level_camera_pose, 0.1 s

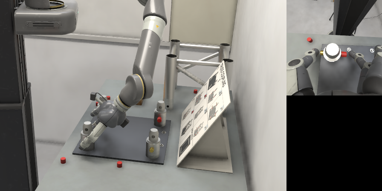R -169 720 1238, -63 77 11, 15 -1 99, 96, tips 0 -61 176, 30 121 160, 0 58 178, -30 122 159. Base. Camera 775, 2 41 91, 100 -4 0
R458680559437577511515499599096t500500500i500500500m500500500r500500500 B500500500

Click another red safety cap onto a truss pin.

R459678559t500501500i500503497r500502498
